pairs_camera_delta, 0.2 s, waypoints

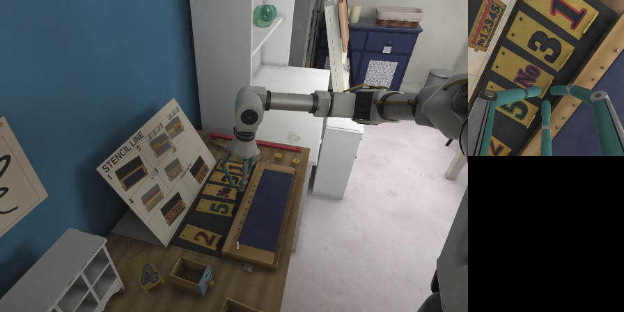R 12 99 981, -10 78 62, 96 25 -15, 18, tips 0 -16 199, 13 7 200, -14 8 200. Base. Camera 716, -2 -80 -60

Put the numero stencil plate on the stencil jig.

position x=+0 y=+19 z=+15 rotation rx=+0.1 ry=-0.1 rz=+0.1 grip=-1 thumb thumb_x=+0 thumb_y=+1 thumb_z=+0 index index_x=+0 index_y=+0 index_z=+0 middle middle_x=+0 middle_y=+0 middle_z=+0 | base forward=+0 left=+0 turn_left=+0.0
